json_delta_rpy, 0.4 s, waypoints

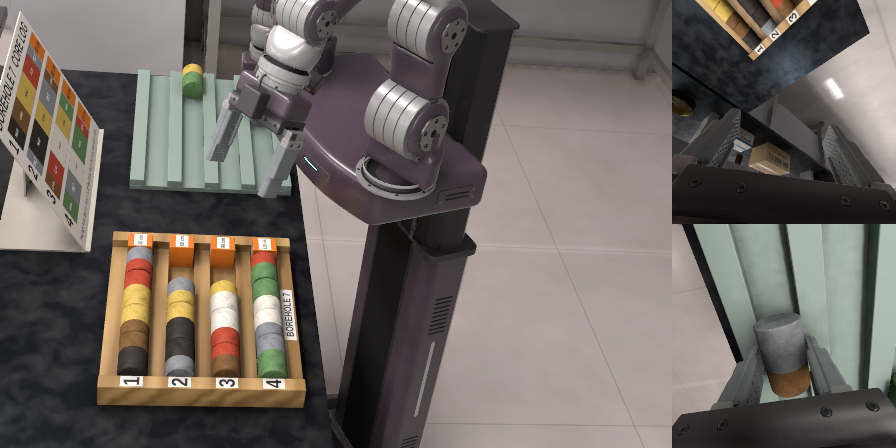R -15 -482 890, 0 0 -100, 94 -35 0, 48. L 378 297 1295, 37 13 -92, -32 95 0, 94. Base. Camera 884 1377 2080, -42 -69 -58, -89 44 13

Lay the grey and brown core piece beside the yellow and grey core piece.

{"right": {"position": {"x": 0.3, "y": 0.4, "z": 4.1}, "rotation": {"roll": 0.1, "pitch": 0.0, "yaw": 0.0}, "grip": 0.36}, "left": {"position": {"x": 0.0, "y": -0.1, "z": 0.0}, "rotation": {"roll": -0.1, "pitch": 0.1, "yaw": 0.0}}, "base": {"forward": 0.0, "left": -0.1, "turn_left": 0.0}}
